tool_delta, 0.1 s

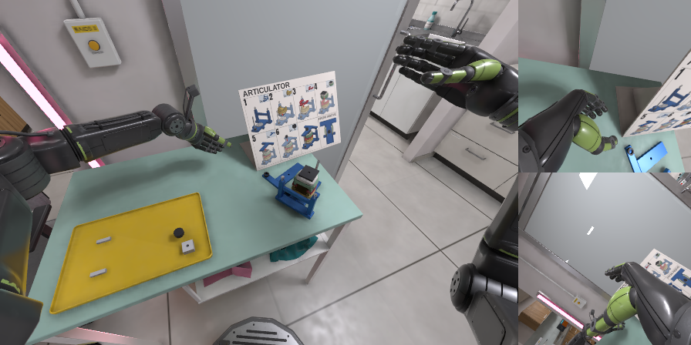R 257 107 353, -98 -10 16, 17 -12 98, 96, tips 15 -12 123, 21 106 124, 4 106 125, -13 107 122, -28 104 102. L -118 435 551, 79 61 9, 46 -49 -74, 50, tips 15 -15 125, 21 -79 125, 4 -79 125, -13 -80 121, -27 -81 109. Base. Camera 568, 0 73 69, 100 0 0

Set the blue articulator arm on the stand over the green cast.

R500500500500500500500 L517478516491515503501t500500500m500500500r500500500l500500500 B500500500
